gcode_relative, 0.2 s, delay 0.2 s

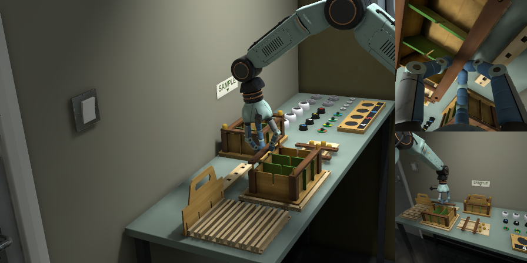R 504 -70 123, -18 2 -98, 98 -12 -18, 16, tips 0 -24 147, 10 8 144, -8 8 144. Base. Camera 14 1422 772, 40 -85 -35, -91 -40 -8

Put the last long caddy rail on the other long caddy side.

G91 G1 X0.1 Y0.0 Z-5.1 A0.0 B0.0 C0.0 S1.1
